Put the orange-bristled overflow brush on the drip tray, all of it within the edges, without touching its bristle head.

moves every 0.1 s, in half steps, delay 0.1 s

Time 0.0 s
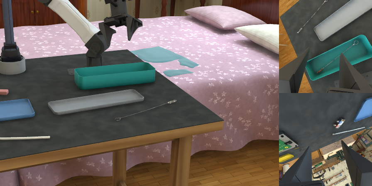C522 R324614553551579466581470551075 L482606629519585451412537531075

hold
L497508505508506497500
L493522513519514495491
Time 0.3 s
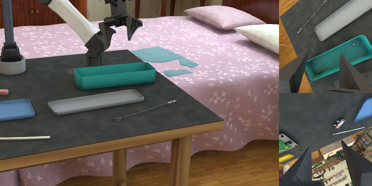C522 R324614553551579466581470551075 L482606629519585451412537531075

L490534520528522491500
L489540521531528491485
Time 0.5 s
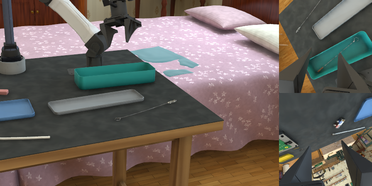C522 R324614553551579466581470551075 L481608630518588456415536538066

L490542520531530491500
L494544518531532491487
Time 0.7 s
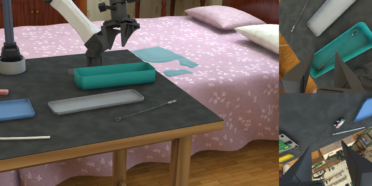C522 R324614553551579466581470551075 L480612632517592463420534549051

L495546514528532493500
L496544511525534496500
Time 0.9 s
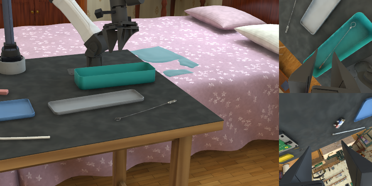C522 R324614553551579466581470551075 L479616634516594471426531560038

L496540511527530502500
L497534510530526509500
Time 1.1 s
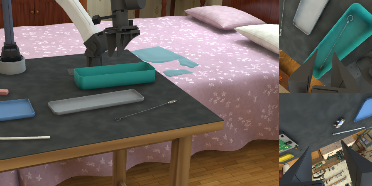C522 R324614553551579466581470551075 L479620635514596477433526570038

L496528511534520514500
L496524511535518516500
